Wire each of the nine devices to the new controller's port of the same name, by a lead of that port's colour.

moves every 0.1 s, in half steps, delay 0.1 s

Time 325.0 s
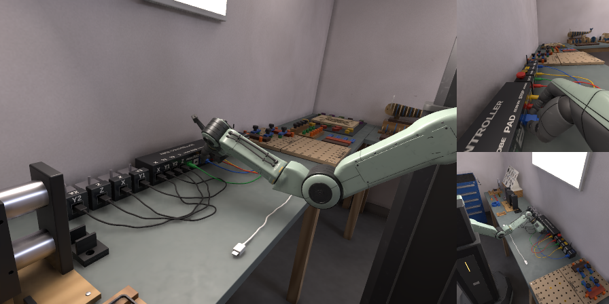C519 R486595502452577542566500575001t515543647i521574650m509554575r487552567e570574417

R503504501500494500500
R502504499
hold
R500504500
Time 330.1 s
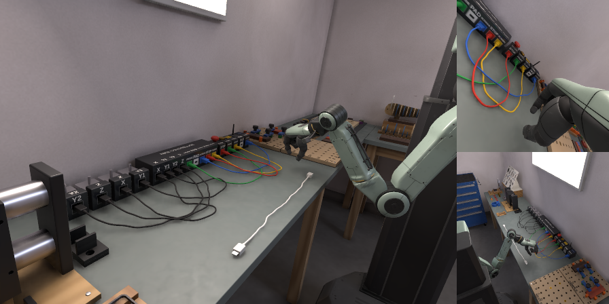C519 R574585513513593535442479578016t519531648i520581650m508552589r487549580e645599457

hold
hold
R503500498501498497500 B500500500
R517506485503490489500
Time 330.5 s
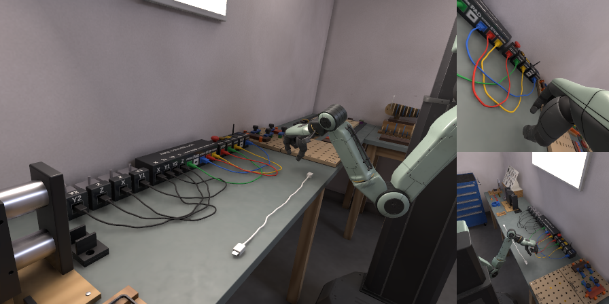C519 R574585513514593535442479578016t519531648i520581650m508552589r487549580e645599457

R532512469504478476500
R549514454505468466500
R555516448507464461500
R546524456505470466500
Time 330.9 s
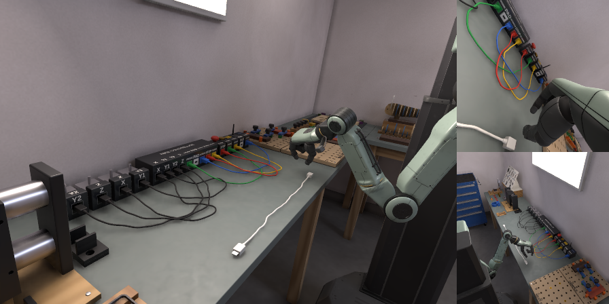C519 R582587505524587542425489565016t519531648i520581650m508552589r487549580e650601454

R531532470503478475500
R517522485
R505506497500498496500
R500500500
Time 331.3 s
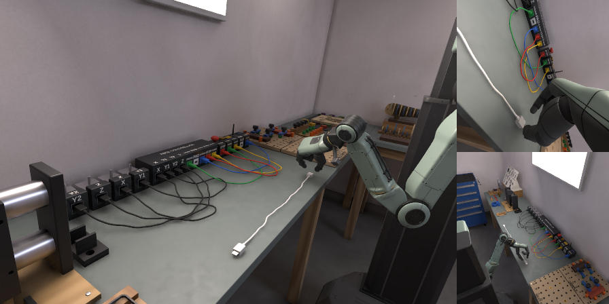C519 R589592500531582549416500554016t519531648i520581650m508552589r487549580e658603451

hold
R501502502
R504512507500498500500
R507524512500494500500
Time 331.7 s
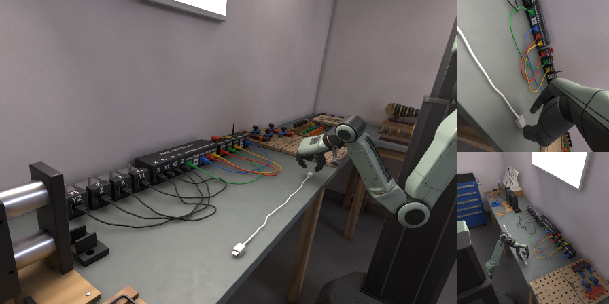C519 R589592500531582549416500554016t519531648i520581650m508552589r487549580e658603451

R507528512
R504526507
R502524503
R501520502
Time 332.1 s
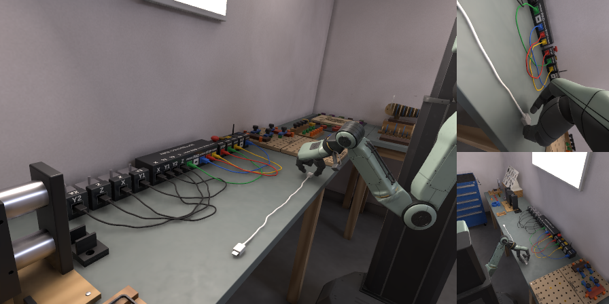C519 R590599502530582549414501552016t519531648i520581650m508552589r487549580e664605451

R500512500
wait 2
Rt500501500i500499500
Rt501505500i501496500
hold
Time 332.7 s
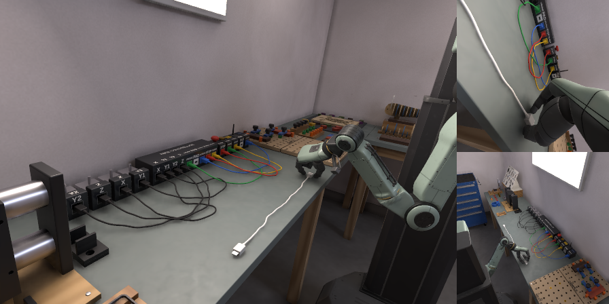C519 R590600502530582549414500552016t519532648i520581650m508552589r487549580e666605451

Rt500504500i500495500
Rt500504500i501494500
Ri501494500
Rt500504500i501493499
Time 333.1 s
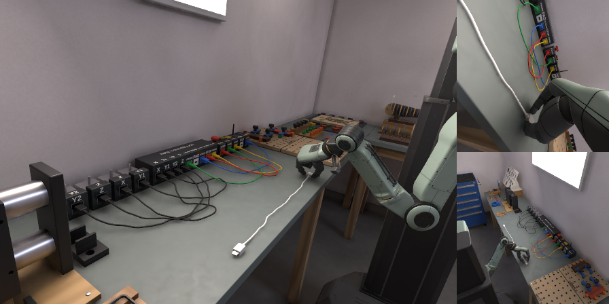C519 R590600502529582550414500552010t519537649i520579651m508552589r487549580e666605451

Rt500504500i501492499
Rt500504500i501492499
Rt500500499i501496499
Rt501507498i502489497m500500499r500500498
